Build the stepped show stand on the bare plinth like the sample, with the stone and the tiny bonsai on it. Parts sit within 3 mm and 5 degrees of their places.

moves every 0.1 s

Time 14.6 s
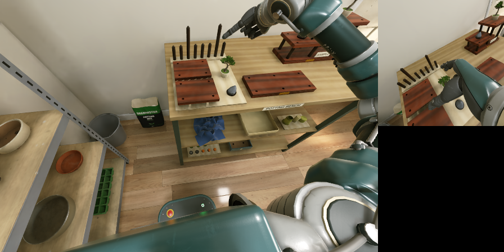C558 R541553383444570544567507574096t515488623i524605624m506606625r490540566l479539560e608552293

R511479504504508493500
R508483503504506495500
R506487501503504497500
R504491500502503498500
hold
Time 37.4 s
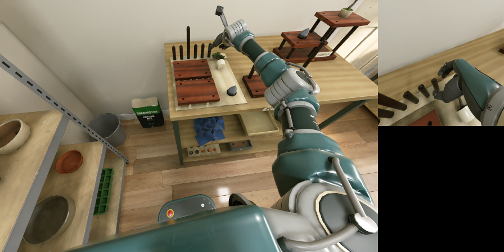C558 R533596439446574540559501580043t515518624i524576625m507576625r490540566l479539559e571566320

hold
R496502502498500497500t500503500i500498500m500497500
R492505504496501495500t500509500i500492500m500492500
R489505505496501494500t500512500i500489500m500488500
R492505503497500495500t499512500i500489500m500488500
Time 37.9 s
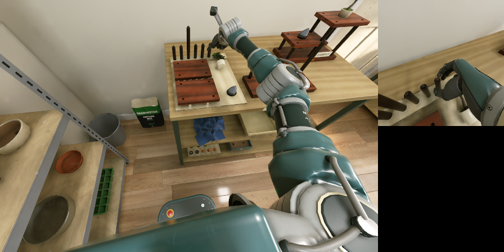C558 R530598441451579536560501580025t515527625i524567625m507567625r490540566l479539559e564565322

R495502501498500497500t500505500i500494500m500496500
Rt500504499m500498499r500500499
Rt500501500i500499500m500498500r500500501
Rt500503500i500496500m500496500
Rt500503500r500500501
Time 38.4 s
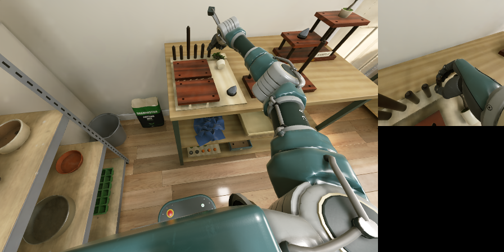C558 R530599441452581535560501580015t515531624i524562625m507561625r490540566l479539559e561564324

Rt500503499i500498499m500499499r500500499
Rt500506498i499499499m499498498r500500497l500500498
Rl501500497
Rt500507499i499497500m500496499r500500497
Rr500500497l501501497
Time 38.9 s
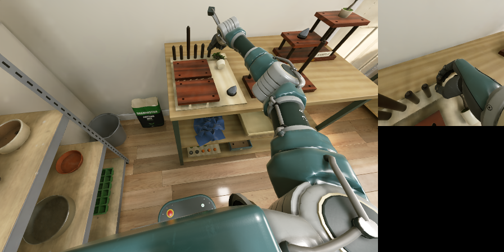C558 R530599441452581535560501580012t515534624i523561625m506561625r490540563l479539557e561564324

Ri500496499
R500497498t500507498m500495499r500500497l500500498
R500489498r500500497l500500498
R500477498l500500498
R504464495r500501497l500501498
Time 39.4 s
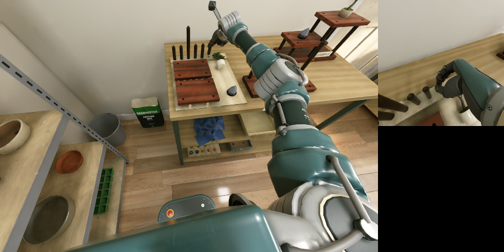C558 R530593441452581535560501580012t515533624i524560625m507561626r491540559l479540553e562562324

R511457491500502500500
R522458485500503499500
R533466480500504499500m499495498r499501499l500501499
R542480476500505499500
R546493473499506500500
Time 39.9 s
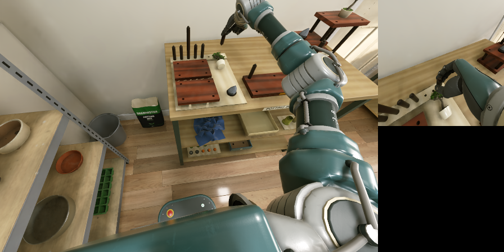C558 R547577432456581539566500575012t515533624i524560625m506561625r490542557l478541552e577556319

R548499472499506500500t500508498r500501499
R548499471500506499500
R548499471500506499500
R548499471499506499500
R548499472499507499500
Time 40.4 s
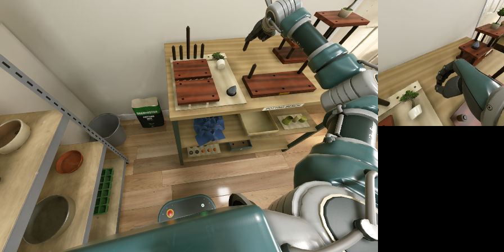C558 R573576418462582543574499567012t515533624i524560625m506561625r490542556l478542551e597557304

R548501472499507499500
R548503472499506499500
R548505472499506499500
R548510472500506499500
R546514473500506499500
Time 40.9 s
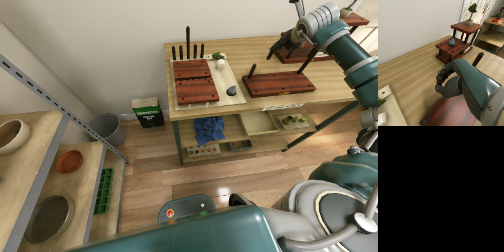C558 R599580404469583546582498558012t515533624i524560625m506561625r490542556l478542551e611555288

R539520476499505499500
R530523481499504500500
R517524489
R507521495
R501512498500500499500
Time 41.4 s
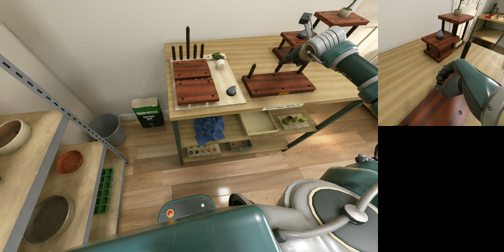C558 R610592397471584547584499554012t515533624i524560625m506561625r490542556l478542551e616555279

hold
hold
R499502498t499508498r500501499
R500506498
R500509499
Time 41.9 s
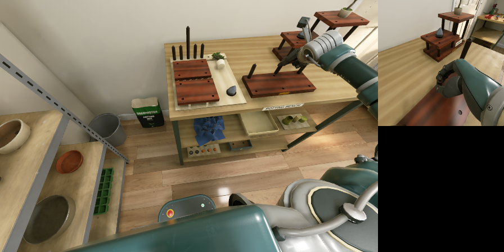C558 R611594397472584547584498554012t515533624i524560625m506561625r490543556l478542551e616556278

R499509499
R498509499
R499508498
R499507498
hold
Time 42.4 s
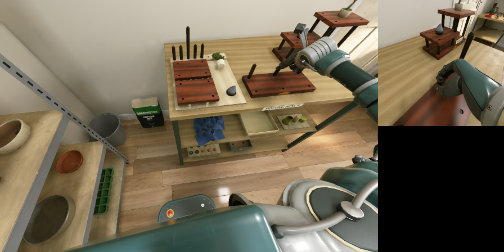C558 R610598397472584547584498554012t515533624i524560625m506560625r490543556l478542551e616556278

hold
hold
hold
hold
Rt500504499i500499500m500497499
Rt501500500i500499500m500499500
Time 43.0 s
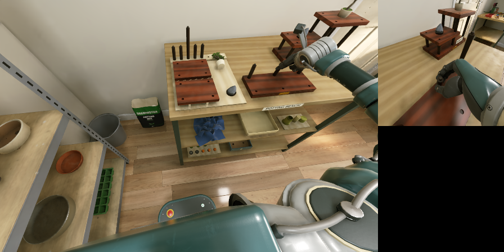C558 R610598397472584547584498554012t515533625i524560625m506561625r490543556l478542551e616556278

Rt500499500i500501500m500501500
Rt500498500i500502500m500502500
Rt499498500i500503500m500503500
Rt500497500i500503500m500503500
Rt500492500i500509500m500508500r500498504l500499502
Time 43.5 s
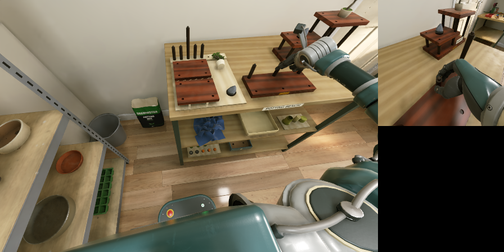C558 R610598397472584547584498554018t515530625i524563625m506564626r490543556l478542551e616556278

Rt500487500i500514501m500512500l500498505
Ri500511501r500498507l500499504
Ri500506500
Rt500498500r500500504l500500502
Rr500500502
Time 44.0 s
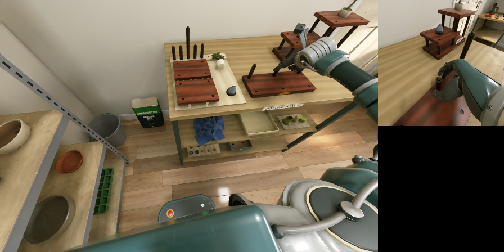C558 R610598397472584547584498554043t515518625i524575625m506575626r490541563l478540556e616556278

Rr500500502
Rr500500502l501500502
R501494496
R504486492r500500501
R500476492l500499501
R490469496501499501500
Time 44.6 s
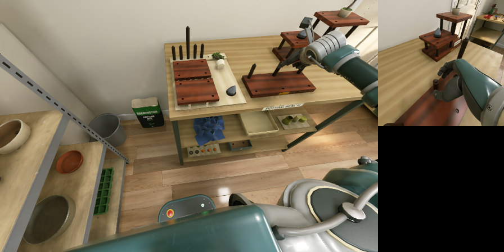C558 R610591395472584547584498554043t515518625i524575625m506575626r490541566l479539559e617555276

R474473506501497501500
R460485516500495501500
R451494523500494501500
R449498524501495500500
R449498523501495500500e480507531
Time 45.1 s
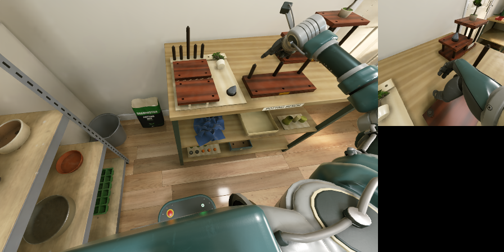C558 R588586405466583545579499561043t515518625i524575625m506575626r490541566l478539559e611557287

R449499523501495501500e478503532
R449499523501495501500e476504531
R449499523501494501500
R449499523501494501500
R450499523501495501500
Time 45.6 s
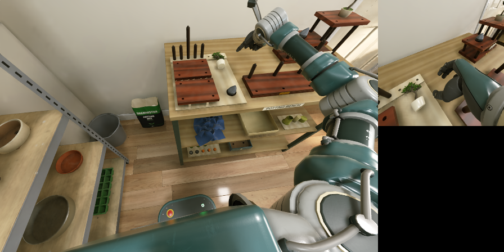C558 R562585418460582542573500569043t515518625i524575625m506575626r490541566l478539559e598559303

R449501522501495501500
R449502522501495501500
R449502523501495501500
R450504523501495501500
R453508522501495500500
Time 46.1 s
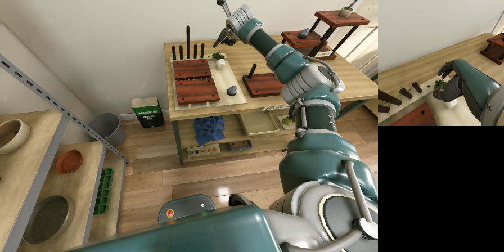C558 R535588430455580538566501575043t515518625i524575625m506575626r490541566l478539559e579561317

R458512520501496500500
R468514516501497500500
R479515510
R489512505
hold
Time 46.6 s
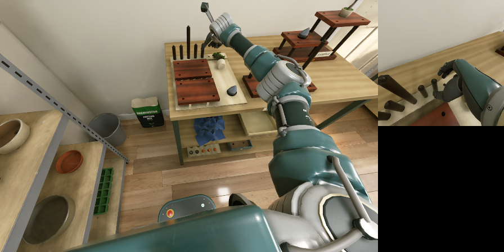C558 R523595437453580537563500578043t515518625i524575625m506575626r490541566l478539559e564563323

R499500499
hold
hold
R496504501t500507499i500495500m500494499
R493509503t500512499i500489500m500488499
R491512504t500513500i500488500m500487500
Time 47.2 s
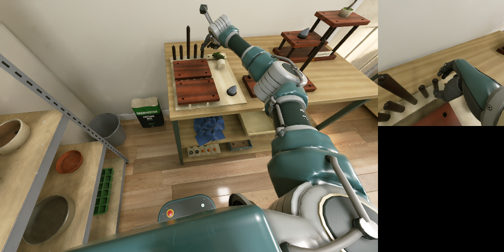C558 R521597438453580537563500578033t515523624i524571625m506570625r490541566l478539559e561563324

R493510503500500500500t500511500i500488500m500489500
R496506501t501501500i500499500m500499500
R498501499t501506498i499496499m500497498r500500498l501501498
Rt500500499i500499500m500499500r500499500l501500500
Rt500504499i499496499m500497499
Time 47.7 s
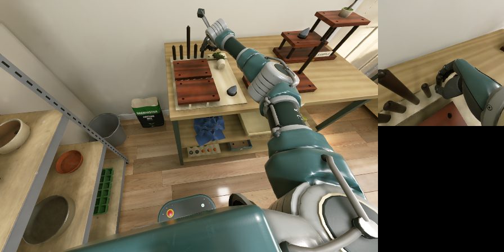C558 R520600440453580537563501578014t515533624i524562625m506561625r490541565l479539558e558564324

Rt500507498i499495499m500496499r500500497l500500498
Ri499496499r500500497
Rl501500497
Rr500500497l501501498
Rt501507499l501501498
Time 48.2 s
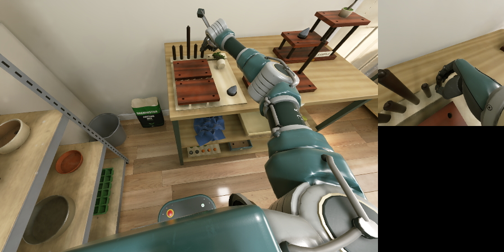C558 R520600440453580537563501578012t515533623i523560625m506560625r490540561l479540555e558564324

Rr500500497l500500498
Rr500500497l500500498
R500497498
R500490498
R502481496r499501498l500501498
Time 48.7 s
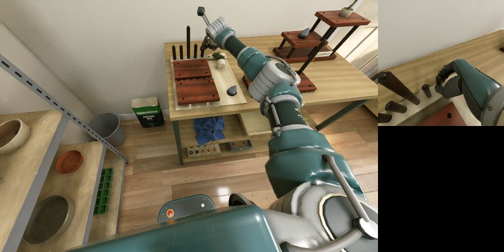C558 R520597439453580537563501578012t515533624i523560625m506561625r491540558l479540553e558564324

R510476486500502500500
R519477475500503500500
R527479467500504499500
R530481463499505499500r500502499l500501500
R531484460499505499500
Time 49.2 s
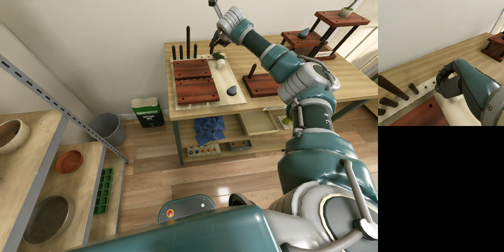C558 R532586425457581540568500573012t515533624i523560625m506561625r490542556l478541551e577561318

R532488459499505499500
R533493459499505499500
R534496459500505499500
R534499458500505499500
R534500458499505499500
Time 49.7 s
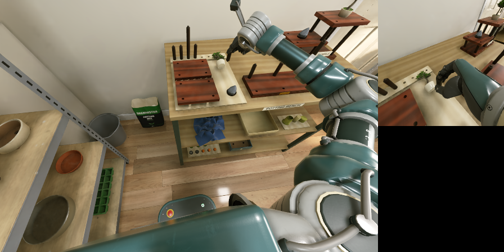C558 R550584404463581544575498566012t515533624i523560625m506561625r490542556l478542551e598560303

R533500458499505499500
R533500458499505500500
R534500458499505500500
R534501459499505499500
R533502459499505499500
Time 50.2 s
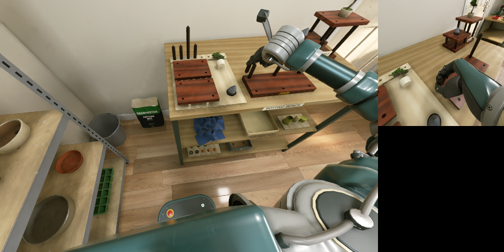C558 R568584383468582547581498559012t515533624i523560625m506561625r490542556l478542551e614556283

R532504460499505499500
R528508465499505499500
R522514472
R513518484499502499500
R505518493
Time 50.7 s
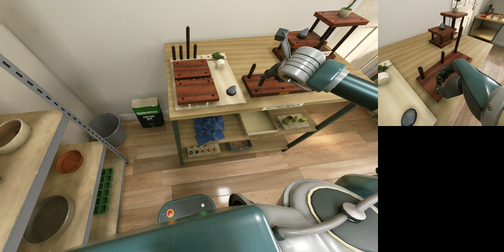C558 R580591369472583548585498553012t515533624i523560625m506561625r490542556l478542551e621550266

R499511498500500500500
hold
R499499499
hold
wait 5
R499504500
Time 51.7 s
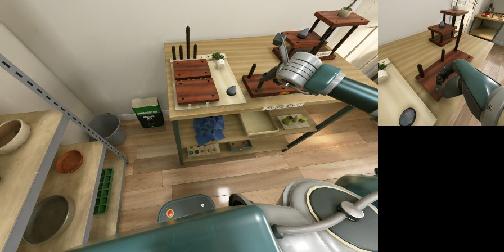C558 R580593369472583548585498553012t515533624i523560625m506561625r490542556l478542551e621550266

R498508500
R498510499
R498508499
R499508499
R500509499
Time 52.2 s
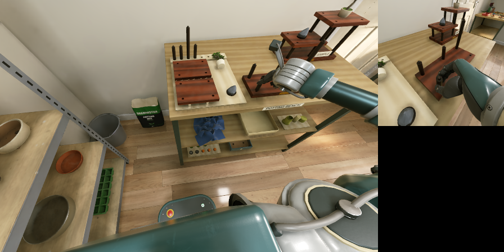C558 R580598370472583548585498553012t515533624i523560625m506561625r490542556l478542551e621551267

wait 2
R499500499
hold
Rt500505498i500498499
Rt500502500i500499500m500499500
Rt500499500i500501500m500501500
R499500499t500499500i500502500m500502500
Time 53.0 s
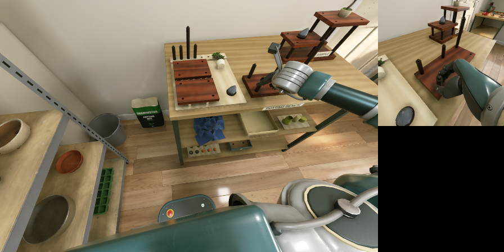C558 R580599370472583548585498553013t516532624i524561625m506561625r490542556l478542551e621551267

Rt500498500i500502500m500502500
Rt500498500i500503500m500503500
Rt500494500i500506500m500506500r500499501l500499501
Rt500489500i500511500m500511500r500497503l500500503
Rt500488500i500511500m500511500r500498506l501498505
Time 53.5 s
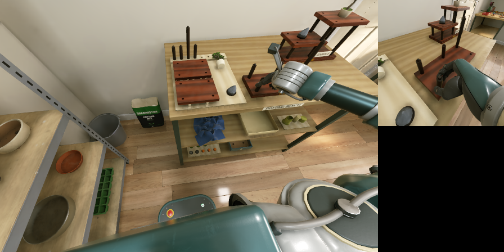C558 R580599369472583548585498553026t515526624i524568625m506568625r490541557l478541552e621551267

Rm500508501l500499503
Rr500500503l501498505
Rr500500502
R500498498r500500502l501499503
R502491494r500500502l500500502
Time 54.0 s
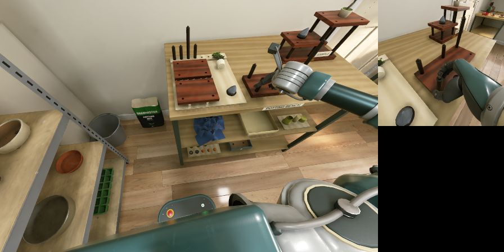C558 R580599369472583548585498553043t515518624i524575625m506576626r490540563l479539558e621551267

R502483492r500500502
R494478500501498500500r500500502
R484478512501497501500
R473482526501495502500
R466487534501494502500
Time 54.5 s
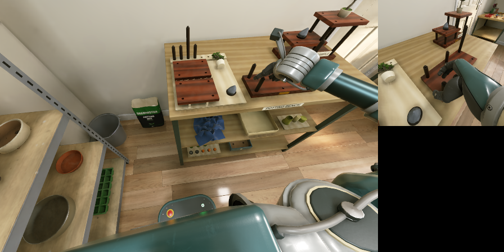C558 R575589374469582548582498557043t515518624i524575625m506576626r490540566l478539560e620552271

R463492537501494502500
R462494538502494502500e479512541
R462496537502494501500e478510538
R462497537502494501500e475511537
R463500537502494502500e473511535
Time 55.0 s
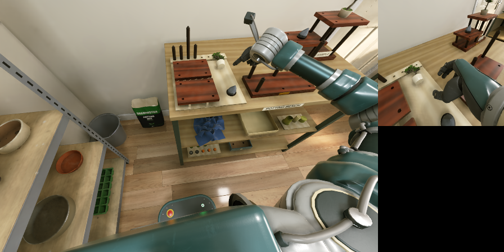C558 R555587394461580545575500566043t515518624i524575625m506576626r490540566l478539560e608559292

R463500538502494502500e471508534
R463500538502494502500
R462499538502494502500
R462500537502494502500
R463502537502494502500
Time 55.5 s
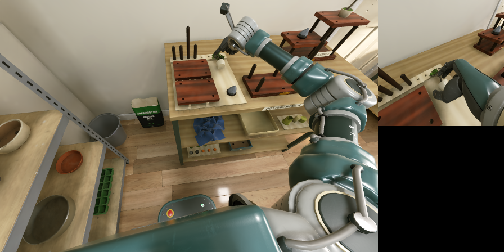C558 R535587414452577542567501574043t515518624i524575625m506576626r490540566l478539560e591563309

R463504537502494502500
R464505537502494502500
R467509533502495501500
R471513527502497501500
R479514518
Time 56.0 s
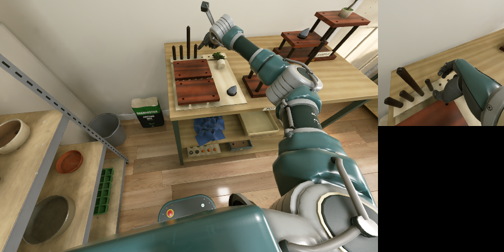C558 R517592433446575539559501580043t515518624i524575625m506576626r490540566l478539560e569564321

R487512510501499500500
R494507504
R498502500
hold
hold
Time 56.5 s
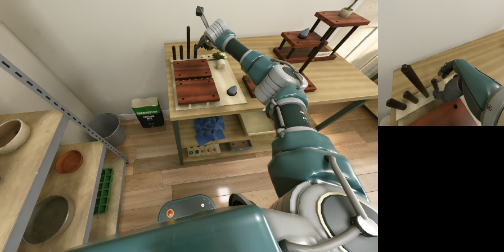C558 R513595436446575539559501581043t515518624i524575625m506576626r490540566l478539560e563565323

hold
hold
R496504501t500505500i500495500m500494500
R492509503t500511500i500489500m500488500
R490511504t500512500i500488500m500487500
R492509504t500511500i500488500m500489500
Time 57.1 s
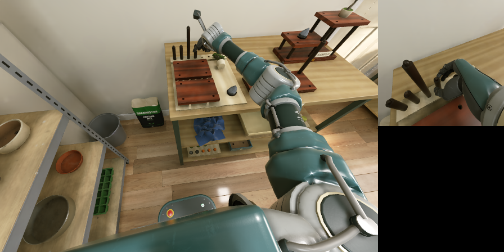C558 R511599438446575539559501581021t515528624i524565625m506564626r490540566l478539560e560566324

R495505501t500506500i500495500
Ri500496500
Rt500499500i500499500m500498499
Rt500504498i500497499m500497498r500500499l500500499
Rt500507498i499496499m500495498r500500497l501500497
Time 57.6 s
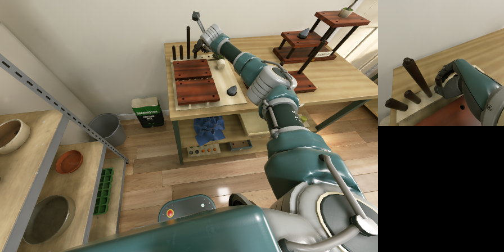C558 R510600438446575539559501581014t516531624i524559625m506560625r490540565l478539559e558567324

Rt500508498
Rr500500497
Ri500496499r500500497l501500497
Rt500507498m500495498
Rr500500497
Ri499497499r500501497l500500498
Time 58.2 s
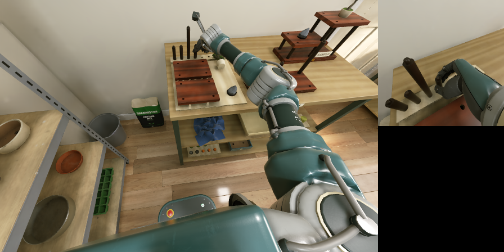C558 R510600438446575539559501581012t516532624i524558625m506559625r490540560l479539555e558567324

R499497499
R500488499t500508498r500501498l500500498
R502477498
R511467494500502500500
R523465490500503500500m500496499r499501499l500501499
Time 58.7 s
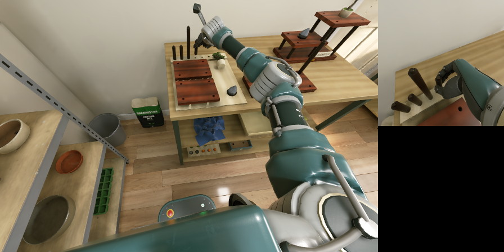C558 R512592438446575539560501580012t515532624i523558625m506559625r490541558l479539552e561563324

R536472484500504500500
R544483478500505499500
R548493473499506499500r500501499l500501499
R548497471499506500500
R548499471500506500500
